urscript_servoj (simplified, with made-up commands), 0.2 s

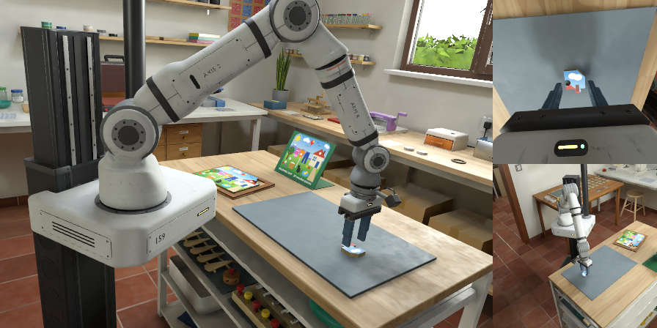R joints -36 46 101 0 33 63, 500 325 49, -1 0 -100, -45 -89 0, 50. Torso joints 525. Base. Camera 617 -569 507, -42 85 -31, 88 47 8
servoj([-0.6337, 0.8114, 1.7588, 0.0064, 0.5763, 1.1007])
rq_move(140)
set_torso([0.525])
set_base([0.000, 0.000, 0.0000])

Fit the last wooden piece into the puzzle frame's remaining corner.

servoj([-0.6336, 0.8252, 1.7559, 0.0065, 0.5650, 1.1006])
set_base([0.000, 0.000, 0.0001])
